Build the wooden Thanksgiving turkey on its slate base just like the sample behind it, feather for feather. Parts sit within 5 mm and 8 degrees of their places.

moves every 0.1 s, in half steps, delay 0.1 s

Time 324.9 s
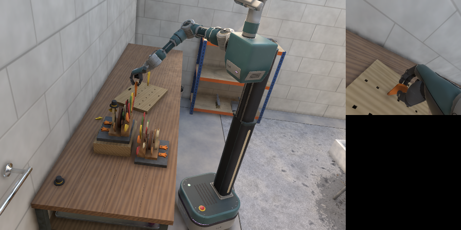C533 R465708662496600501407496538018t515531624i524564625m506564625r490540566l479540559e545615695

Rt500503500i500495500m500496500
Rt500504500i500494500m500496500r500500499
Rt500505500i500494500m500495500
Ri500494500m500496500
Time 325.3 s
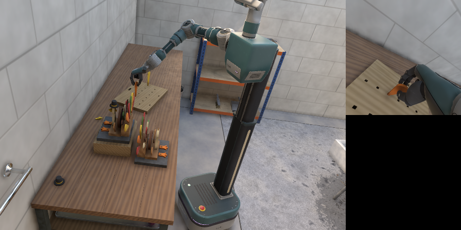C533 R465708662496600501407496538014t515532624i524560626m506561625r490540567l479540559e545615695

Rt500504500i500494500m500495500
Rt500504500i500494499m500495500
Rt499505500m500495500
Rt499500500i500499500m500495500
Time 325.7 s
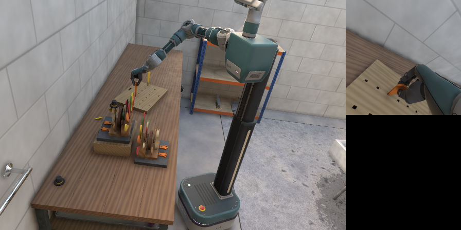C533 R465708662496600501407496538004t515536625i524554626m506556625r490540566l479540559e545615695

Rt500505498i499497499m500499499
Rt501513495i498493497m500496497r500500498l500500498
Rt502521492i497490496m499494496r500500497
Rt503521492i497490496m499492496r500500497l500500497
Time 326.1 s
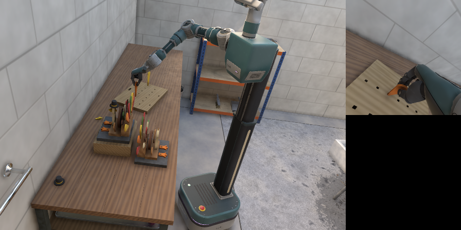C533 R465708662496600501407496538002t515536624i524553626m506554625r490540565l479540559e545615695

Rm499492496r500500497
Ri498489496r500500497l501501498
Rr500500497l501501498
Rr500500497l500501498
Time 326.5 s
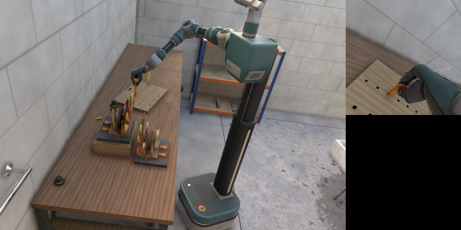C533 R465708662496600501407496538001t515538624i524553626m506554625r490540562l479540556e545615695

hold
R502486499r500501497l500500498
R502464499
R503436497l500501498
